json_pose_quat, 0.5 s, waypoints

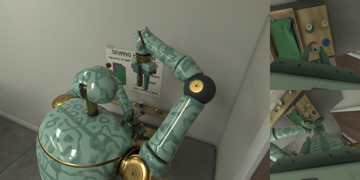R 315 -18 1354, 0 0 -100, -13 -99 0, 30. L 379 41 944, 34 -4 -94, -13 -99 -1, 30. Base. Camera -196 -446 1749, 62 58 -53, 68 -73 1
{"right": {"position": [0.315, -0.018, 1.354], "rotation": [0.000, 0.998, -0.066, 0.001], "gripper": 0.030}, "left": {"position": [0.379, 0.041, 0.944], "rotation": [0.008, 0.983, -0.064, 0.174], "gripper": 0.030}, "base": [0.000, 0.000, 0.000]}

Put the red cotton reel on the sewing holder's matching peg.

{"right": {"position": [0.316, -0.019, 1.354]}, "left": {"position": [0.374, 0.039, 0.938], "rotation": [0.009, 0.983, -0.067, 0.173], "gripper": 0.026}}
